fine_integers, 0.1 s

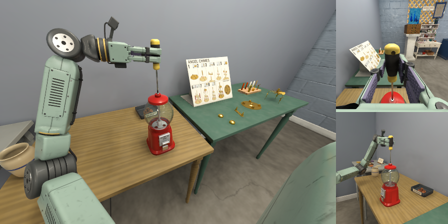R 637 -258 472, -16 -98 -12, -99 16 -2, 31. Base. Camera 230 -49 522, 70 -46 -55, -55 -83 0
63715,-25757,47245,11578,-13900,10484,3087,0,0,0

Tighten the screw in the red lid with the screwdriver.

63826,-25951,46945,10155,-14637,9103,1881,2,-2,0
